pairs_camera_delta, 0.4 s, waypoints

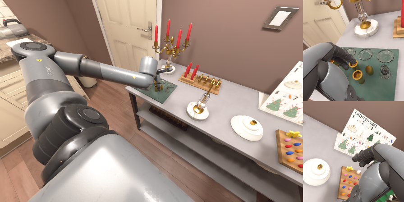R 473 48 235, 0 63 77, 80 -47 38, 96, tips 17 -13 122, 29 106 123, 6 107 125, -18 107 121. L 40 -110 635, 24 60 76, 9 77 -64, 82, tips 17 3 124, 28 -96 125, 6 -96 125, -13 -40 67. Base. Head 38 50. Camera 539, 0 -64 -77

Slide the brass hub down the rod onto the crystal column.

R: position x=+0 y=+0 z=+0 | L: position x=-129 y=-42 z=+59 rotation rx=-0.7 ry=-12.6 rz=-9.7 thumb thumb_x=+0 thumb_y=+0 thumb_z=+0 index index_x=+0 index_y=+0 index_z=+0 middle middle_x=+0 middle_y=+0 middle_z=+0 ring ring_x=+0 ring_y=+0 ring_z=+0
